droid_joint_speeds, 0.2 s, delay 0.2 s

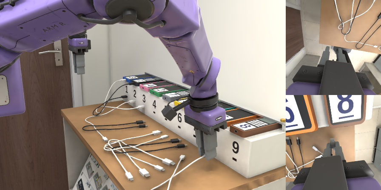R joints 125 53 33 106 -67 -60 57, 516 -308 55, 16 1 -99, 3 -100 0, 15. L joints 168 54 14 133 -42 -78 68, 370 272 173, 0 0 -100, 1 -100 0, 26. Torso joints 775. Base. Camera 73 -811 387, 45 85 -27, 88 -47 0

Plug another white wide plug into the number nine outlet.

[-0.14, -0.12, 0.06, -0.23, 0.11, 0.05, -0.15, 1.00, 0.02, 0.00, 0.00, 0.02, 0.00, 0.00, 0.02, 0.72, 0.000, 0.000, 0.000, 0.00]
